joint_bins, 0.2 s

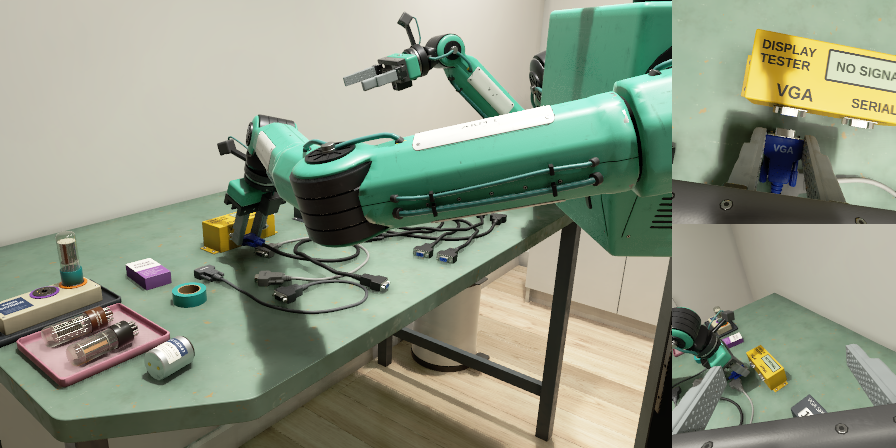R joints -24 51 58 135 -93 59 -5, 444 -460 295, 90 33 -29, 34 -94 -1, 110. L joints 75 -7 -84 67 -120 72 -145, 649 -215 36, 30 -24 -92, -63 -77 -1, 33. Torso joints 570. Camera 434 803 405, 4 -95 -32, -100 -5 0

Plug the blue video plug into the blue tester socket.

128 128 128 128 128 128 128 255 128 125 128 123 129 127 125 1 128
